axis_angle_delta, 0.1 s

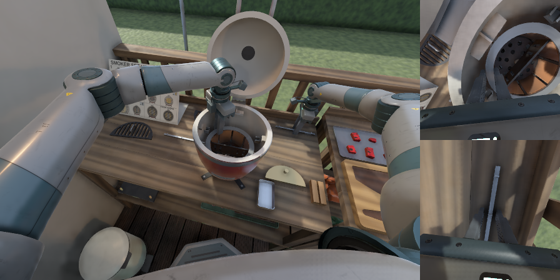R 662 -586 13, 0 0 -100, 90 -44 0, 30. L 595 -127 179, 0 0 -100, -94 -35 0, 20. Base. Head -9 52. Camera 131 -16 718, 60 -10 -79, -16 -99 0

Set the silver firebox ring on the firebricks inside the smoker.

right position: 0.0 0.0 0.0
left position: 0.0 0.0 0.0; rotation: -0.22 0.98 -0.01 0.3; gripper: 0.0
base: 0.0 0.0 0.0
head: 0.1 0.0
